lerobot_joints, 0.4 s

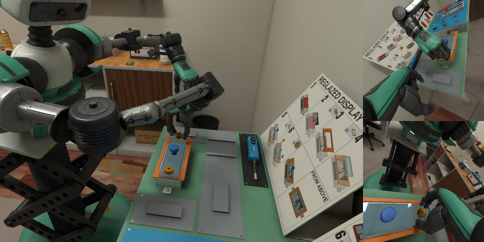R joints 98 15 -85 67 121 -95 -94, 489 15 65, 0 -1 -100, -86 52 0, 35, tips 15 22 124, 24 71 126, 7 72 125, -10 40 66, -21 39 59. L joints 90 73 -69 123 89 -62 4, 482 186 121, 0 0 -100, -70 71 0, 43, tips 15 -7 125, 15 -86 126, 6 -44 74, -10 -40 66, -21 -39 60. Torso joints 169. Base. Camera 595 -656 513, -12 85 -51, 99 15 1
{"right_j1.pos": 97.9, "right_j2.pos": 14.6, "right_j3.pos": -85.3, "right_j4.pos": 67.2, "right_j5.pos": 121.0, "right_j6.pos": -95.3, "right_j7.pos": -94.3, "right_grip.pos": 36, "right_thumb_x.pos": 14.9, "right_thumb_y.pos": 21.8, "right_thumb_z.pos": 124.0, "right_index_x.pos": 23.6, "right_index_y.pos": 71.0, "right_index_z.pos": 125.6, "right_middle_x.pos": 6.5, "right_middle_y.pos": 72.0, "right_middle_z.pos": 125.2, "right_ring_x.pos": -9.8, "right_ring_y.pos": 40.1, "right_ring_z.pos": 65.8, "right_little_x.pos": -21.3, "right_little_y.pos": 39.3, "right_little_z.pos": 59.3, "left_j1.pos": 90.2, "left_j2.pos": 73.5, "left_j3.pos": -69.3, "left_j4.pos": 122.6, "left_j5.pos": 89.1, "left_j6.pos": -62.2, "left_j7.pos": 3.7, "left_grip.pos": 44, "left_thumb_x.pos": 15.4, "left_thumb_y.pos": -7.1, "left_thumb_z.pos": 124.6, "left_index_x.pos": 14.9, "left_index_y.pos": -85.9, "left_index_z.pos": 125.8, "left_middle_x.pos": 6.2, "left_middle_y.pos": -43.7, "left_middle_z.pos": 74.2, "left_ring_x.pos": -9.6, "left_ring_y.pos": -40.2, "left_ring_z.pos": 65.9, "left_little_x.pos": -21.3, "left_little_y.pos": -39.1, "left_little_z.pos": 59.6, "t1.pos": 169.4, "forward.pos": 0.0, "left.pos": 0.0, "turn_left.pos": 0.0}

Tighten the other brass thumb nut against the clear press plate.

{"right_j1.pos": 97.8, "right_j2.pos": 14.2, "right_j3.pos": -85.4, "right_j4.pos": 66.7, "right_j5.pos": 120.9, "right_j6.pos": -95.3, "right_j7.pos": -94.5, "right_grip.pos": 23, "right_thumb_x.pos": 14.9, "right_thumb_y.pos": 26.0, "right_thumb_z.pos": 124.0, "right_index_x.pos": 23.6, "right_index_y.pos": 61.6, "right_index_z.pos": 125.6, "right_middle_x.pos": 6.5, "right_middle_y.pos": 63.8, "right_middle_z.pos": 125.2, "right_ring_x.pos": -9.8, "right_ring_y.pos": 40.2, "right_ring_z.pos": 65.3, "right_little_x.pos": -20.9, "right_little_y.pos": 39.3, "right_little_z.pos": 59.5, "left_j1.pos": 90.2, "left_j2.pos": 73.5, "left_j3.pos": -69.3, "left_j4.pos": 122.6, "left_j5.pos": 89.1, "left_j6.pos": -62.2, "left_j7.pos": 3.7, "left_grip.pos": 44, "left_thumb_x.pos": 15.4, "left_thumb_y.pos": -6.9, "left_thumb_z.pos": 124.6, "left_index_x.pos": 14.7, "left_index_y.pos": -85.7, "left_index_z.pos": 125.8, "left_middle_x.pos": 6.2, "left_middle_y.pos": -43.7, "left_middle_z.pos": 74.3, "left_ring_x.pos": -9.7, "left_ring_y.pos": -40.1, "left_ring_z.pos": 65.1, "left_little_x.pos": -21.1, "left_little_y.pos": -39.4, "left_little_z.pos": 59.2, "t1.pos": 169.4, "forward.pos": 0.1, "left.pos": 0.0, "turn_left.pos": 0.0}
